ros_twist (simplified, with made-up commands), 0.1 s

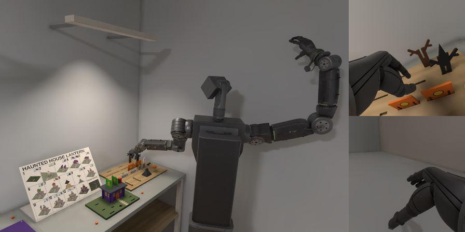R 130 -361 959, 96 28 -6, -8 45 89, 81, tips 13 -10 103, 18 89 104, 3 90 105, -11 90 102, -24 88 86. L 481 602 96, 25 6 -97, -28 -95 -13, 7, tips 13 -25 105, 13 -53 106, 5 -36 62, -8 -33 55, -18 -33 50. Base. Camera -1123 108 818, 97 11 -21, 12 -99 6

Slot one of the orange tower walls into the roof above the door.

right_twist: {linear: {x: 0.000, y: 0.000, z: 0.000}, angular: {x: 0.00, y: 0.00, z: 0.00}}
right_gripper: {position: 0.081}
right_thumb: {thumb_x: 0.000, thumb_y: 0.000, thumb_z: 0.000}
right_index: {index_x: 0.000, index_y: 0.000, index_z: 0.000}
right_middle: {middle_x: 0.000, middle_y: 0.000, middle_z: 0.000}
right_ring: {ring_x: 0.000, ring_y: 0.000, ring_z: 0.000}
right_little: {little_x: 0.000, little_y: 0.000, little_z: 0.000}
left_twist: {linear: {x: 0.052, y: -0.064, z: -0.041}, angular: {x: -0.22, y: -0.06, z: -0.19}}
left_gripper: {position: 0.006}
left_thumb: {thumb_x: 0.000, thumb_y: 0.000, thumb_z: 0.000}
left_index: {index_x: 0.000, index_y: 0.000, index_z: 0.000}
left_middle: {middle_x: 0.000, middle_y: 0.000, middle_z: 0.000}
left_ring: {ring_x: 0.000, ring_y: 0.000, ring_z: 0.000}
left_little: {little_x: 0.000, little_y: 0.000, little_z: 0.000}
cmd_vel: {linear: {x: 0.000, y: 0.000}, angular: {z: 0.00}}
